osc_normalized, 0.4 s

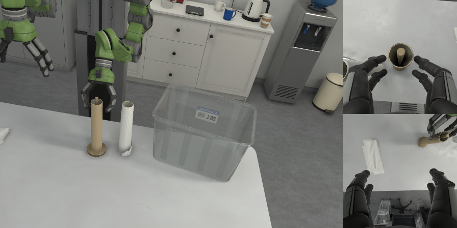R 635 -39 420, 0 0 -100, 0 100 0, 126, tips 18 -74 147, 18 74 147, -18 74 147, -18 -74 147. L 505 151 212, 53 3 -85, 5 -100 0, 59, tips 18 38 146, 18 -38 147, -18 -38 147, -18 38 147. Camera 1392 401 908, -80 3 -60, -8 98 15

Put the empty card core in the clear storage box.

[0.000, 0.000, 0.000, 0.000, 0.000, 0.000, -1.00, 0.000, 0.000, 0.000, 0.000, 0.000, 0.000, 0.000, 0.000, 0.000, 0.000, 0.000, 0.000, -0.001, 0.002, -0.115, 0.000, 0.000, 0.000, 0.05, 0.000, 0.000, 0.000, 0.000, 0.000, 0.000, 0.000, 0.000, 0.000, 0.000, 0.000, 0.000]
